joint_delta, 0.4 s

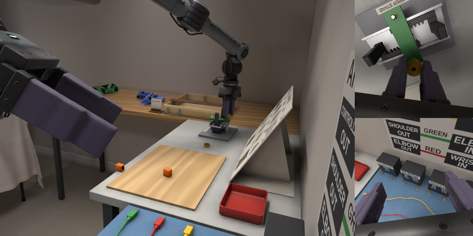R joints -21 117 -55 127 45 -5 -106, 374 -435 1178, 79 27 -55, 38 -92 9, 94. L joints 60 16 100 36 66 -16 174, 455 587 930, 0 0 -100, 71 71 0, 24. Torso joints 735. Base. Camera 506 -677 1263, -22 94 -28, 97 23 3

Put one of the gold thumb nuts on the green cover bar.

L498504503494497502499476 B500500500
